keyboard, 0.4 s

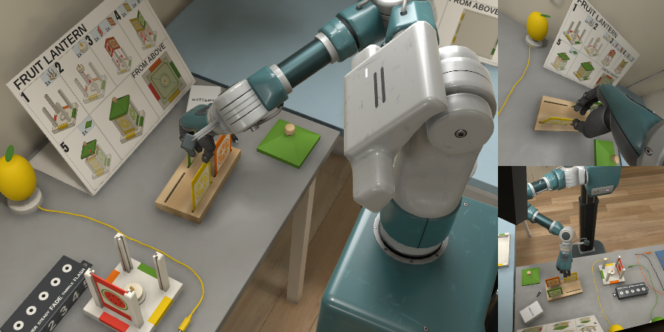R -100 934 829, 0 100 2, -69 -2 72, 14, tips 15 32 124, 24 61 126, 7 61 125, -9 40 66, -21 39 59. Base. Camera 1092, 0 76 65, 100 0 0

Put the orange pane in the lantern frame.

> d34 f6 w68 k1 q19
